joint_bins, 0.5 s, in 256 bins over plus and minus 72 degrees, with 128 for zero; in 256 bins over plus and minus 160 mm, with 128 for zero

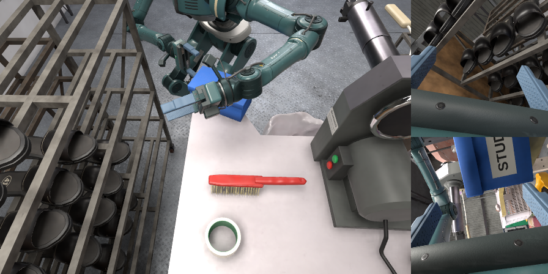R joints 40 13 -82 113 -144 13 -84, 254 226 80, 0 100 0, 1 0 -100, 110. L joints 32 94 -28 90 -15 25 -132, 550 492 283, 93 -37 -8, -25 -43 -87, 110. Torso joints 236. Camera 710 829 730, -33 -43 -84, -74 67 -4

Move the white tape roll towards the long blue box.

128 128 128 128 128 128 128 255 165 112 90 109 174 72 134 255 128
